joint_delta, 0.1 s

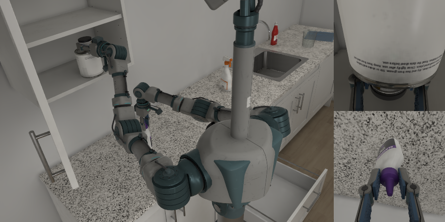R joints 73 -6 -42 39 39 -99 1, 652 -29 948, 6 3 -100, -49 87 0, 29. L joints 83 -6 -17 65 -22 -64 27, 770 139 1424, 98 21 1, -21 98 0, 50. Torso joints 560. Base. Camera -462 531 1842, 71 -45 -55, -58 -81 -9

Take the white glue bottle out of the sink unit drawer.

R501499500498500500499494 L493501499503498502502494 B500500500
